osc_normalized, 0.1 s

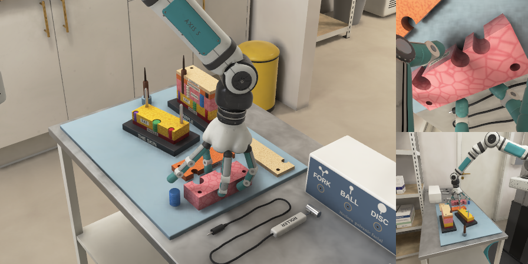R 401 -474 47, -13 5 -99, -35 -94 0, 73, tips 0 -44 147, 113 -37 129, 26 36 147, -26 36 147, -110 -36 132. Base. Camera -431 -963 793, 70 46 -54, 55 -84 0

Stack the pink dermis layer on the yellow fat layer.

[-0.001, 0.001, -0.005, 0.000, 0.000, 0.000, 0.08, 0.000, 0.000, 0.000, 0.000, 0.000, 0.000, 0.000, 0.000, 0.000, 0.000, 0.000, 0.000, 0.000, 0.000, 0.000, 0.000, 0.000, 0.000]
